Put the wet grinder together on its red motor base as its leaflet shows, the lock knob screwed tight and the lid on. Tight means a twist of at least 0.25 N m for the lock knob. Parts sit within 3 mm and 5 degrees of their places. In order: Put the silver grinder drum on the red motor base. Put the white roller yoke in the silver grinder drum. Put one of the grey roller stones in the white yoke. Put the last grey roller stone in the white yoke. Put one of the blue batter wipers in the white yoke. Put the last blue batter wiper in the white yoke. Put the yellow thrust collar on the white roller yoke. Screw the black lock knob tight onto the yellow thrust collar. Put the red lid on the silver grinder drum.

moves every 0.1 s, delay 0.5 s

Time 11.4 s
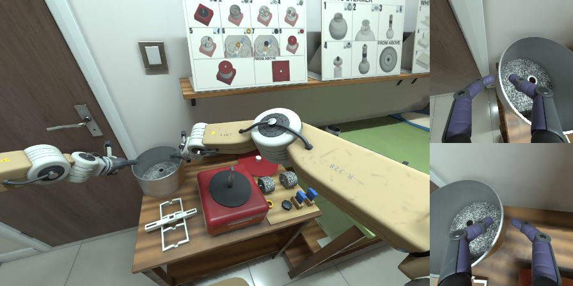C538 R461617375463569562591515538029t500477646i500524646e533543309 L408617361503569572598485510023t500521645i500481645e385539267 E486538

R502498499t500499500
hold
Lt500502500i500496501
Rt500504500i500496500 Lt500494500i500505500
Lt500494500
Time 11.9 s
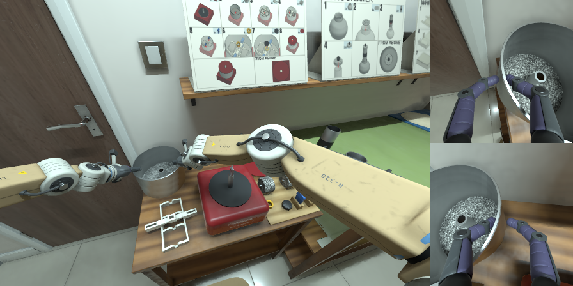C538 R462625375463569562591515538013t500485645i500515645e533550308 L408625361504569572598485509006t500513644i500490643e386544267 E486538

Rt500504500
Rt500504500i500496500 Lt500494500i500505500
Rt500504500i500496500 Lt500494500i500505500
Rt500504500i500496500 Lt500494500i500505500
Rt500504500i500496500 Lt500497499i500505498
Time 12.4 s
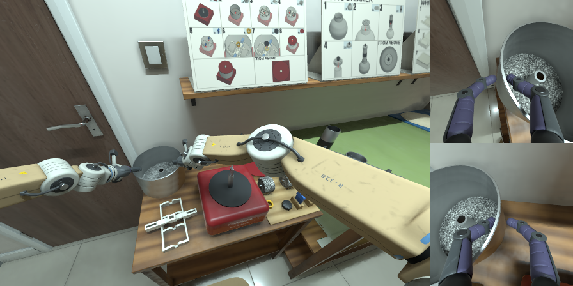C538 R462625375463569562591515538014t500485646i500516646e532550308 L408625361504569572598485509011t500514646i500486647e386544267 E486538

Rt500499500i500496500 Lt500486492i500522488
Ri500496500 Lt500475483i500537473
Ri500496500 Lt500469478i500543465
Rt500506498i500493497 Lt500471479i500542466
Rt500519491i500476485 Lt500471479i500542467
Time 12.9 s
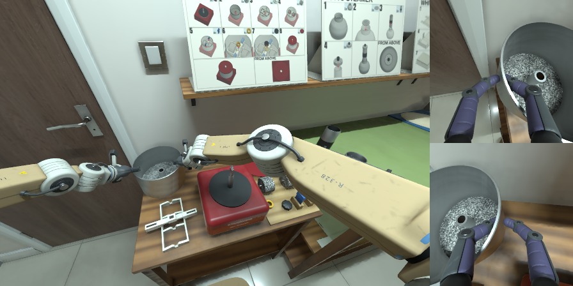C538 R462625375463569562591515538004t500490646i500510646e532550308 L408625361504569572598485509001t500508647i500490647e386544267 E486538

Rt500529483i500462471
Rt500531479i500459466
Ri500460467
R502496498i500460468 L501496498
R502490498t500530480 L501490498
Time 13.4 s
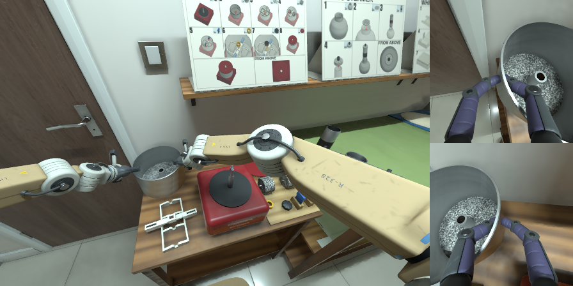C538 R462625375463569562591515538000t500490645i500505645e533550308 L408625361503569572598485509000t500505645i500493645e386544267 E486538

R502481498 L502481498
R502467499 L501467499
R502458497 L501456499
R504450494 L502449495
R505449489 L503449491
R507453480500501500500 L505453482501501500500
